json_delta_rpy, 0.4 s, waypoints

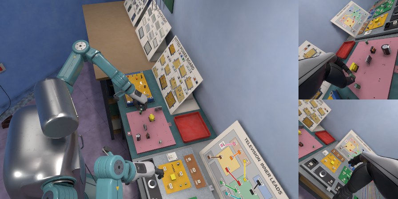R 403 -252 1120, 0 0 -100, 100 0 0, 96, tips 15 -12 123, 21 106 124, 4 106 125. L 514 197 934, 5 -3 -100, -89 46 -6, 1, tips 15 -36 124, 16 -59 125, 7 -45 63. Base. Camera 318 -536 1916, 20 61 -76, 96 -28 3

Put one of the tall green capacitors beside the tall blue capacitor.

{"right": {"position": {"x": 0.1, "y": 0.2, "z": -0.4}}, "left": {"position": {"x": -1.3, "y": 74.6, "z": 2.3}, "rotation": {"roll": 0.2, "pitch": 0.0, "yaw": 34.9}, "grip": 0.00, "thumb": {"thumb_x": 1.0, "thumb_y": -11.8, "thumb_z": -4.0}, "index": {"index_x": 1.8, "index_y": 11.8, "index_z": -4.0}, "middle": {"middle_x": 0.0, "middle_y": 0.0, "middle_z": -0.1}}, "base": {"forward": -0.1, "left": 0.1, "turn_left": 0.0}}
